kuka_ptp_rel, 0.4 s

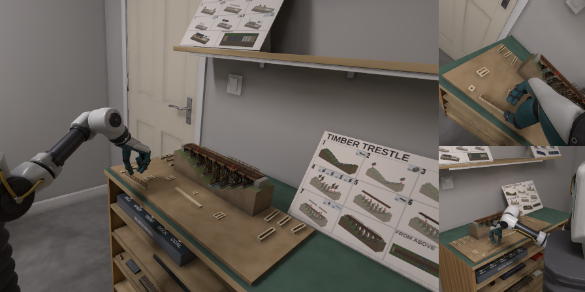R joints 7 4 109 -11 -81 23, 462 -292 60, 0 -1 -100, 91 -42 0, 18, tips 15 30 124, 23 63 125, 7 63 125, -10 40 66, -21 39 60. Torso joints 410. Base. Camera -277 -765 462, 92 22 -32, 27 -96 9

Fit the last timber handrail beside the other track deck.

PTP_REL {A1 -1.13, A2 -0.09, A3 -1.98, A4 -0.23, A5 3.03, A6 0.68}
GRIP(11.2)
SET_thumb({thumb_x 0.0, thumb_y 4.7, thumb_z -0.4})
SET_index({index_x 0.0, index_y -1.6, index_z 0.0})
SET_middle({middle_x 0.0, middle_y -2.6, middle_z -0.5})
SET_ring({ring_x 0.1, ring_y -0.3, ring_z -1.2})
